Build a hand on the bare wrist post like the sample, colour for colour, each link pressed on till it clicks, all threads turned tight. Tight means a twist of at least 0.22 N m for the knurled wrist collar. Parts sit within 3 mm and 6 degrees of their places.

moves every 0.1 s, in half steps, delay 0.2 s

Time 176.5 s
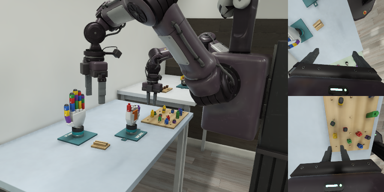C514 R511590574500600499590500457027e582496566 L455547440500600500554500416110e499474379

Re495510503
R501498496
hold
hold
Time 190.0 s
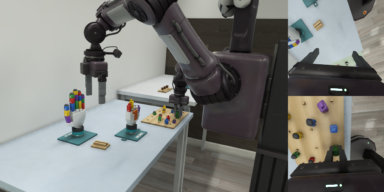C514 R551607578500600500591500458016e620513575 L455547440500600500554500416110e498473379

R479432477
R462420461
R446424449
R438434441e434448493
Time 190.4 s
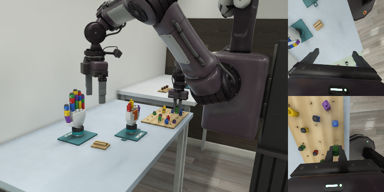C514 R548597575500600500590500457016e620511574 L455547441500600500554500416110e499473379

R433442435e428436484
R429446435e423440478
R429454433e422444472
R428458430e422446466
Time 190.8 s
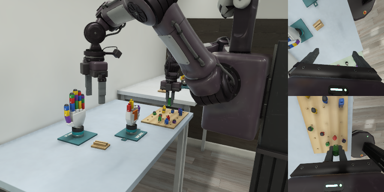C514 R534583562501600500591500458016e607499572 L455547441500600500554500416110e499474379

R428462430e420458463
R426464430e419468459
R424468429e421464449
R424470429e423468443
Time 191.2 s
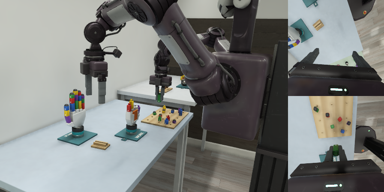C514 R517574547501600500591500457016e590488565 L455547440500600500554500416110e499474379

R424474429500498502500e423480443
R424480429
R426486430
R431494433
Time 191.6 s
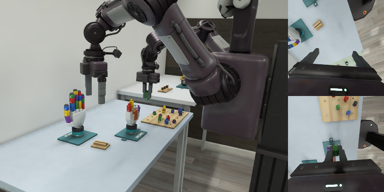C514 R500568531500600500591500458016e573482553 L455547440500600500554500416110e499474379

R449506452
R471514473
R488510489
hold
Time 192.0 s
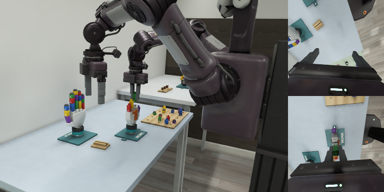C514 R486568518501600500591500458016e558483541 L455548440500600500554500416110e499474379

hold
hold
hold
hold
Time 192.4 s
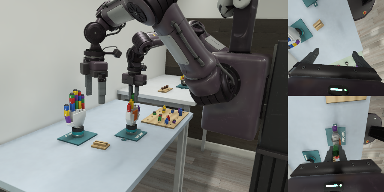C514 R485569517500600500591500458016e557484540 L455547440500600500554500416110e499474379

R503500503
R505500505
hold
R504498501
